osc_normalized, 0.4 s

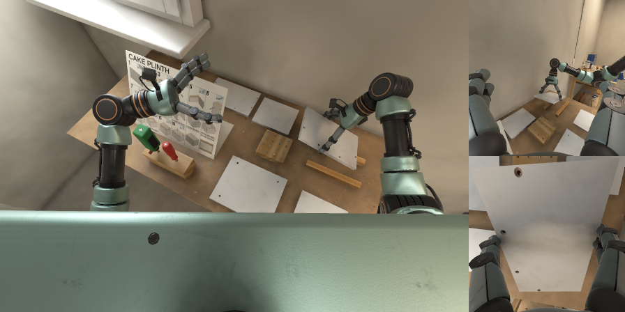R 490 -322 142, 2 32 -95, 94 -32 -9, 126, tips 0 -82 142, 12 80 143, -12 80 143. L 449 52 406, 21 -97 13, -98 -21 1, 126, tips 0 90 135, 12 -89 136, -12 -90 136. Base. Camera 114 0 744, 42 0 -91, 1 -100 0

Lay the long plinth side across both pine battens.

[0.032, -0.322, -0.318, -0.288, 0.028, -0.111, -1.00, 0.000, 0.000, 0.000, 0.000, 0.000, 0.000, 0.000, 0.000, 0.000, 0.000, 0.000, 0.000, 0.000, 0.000, 0.000, -1.00, 0.000, 0.000, 0.000, 0.000, 0.000, 0.000, 0.000, 0.000, 0.000, 0.000, 0.000, 0.000]
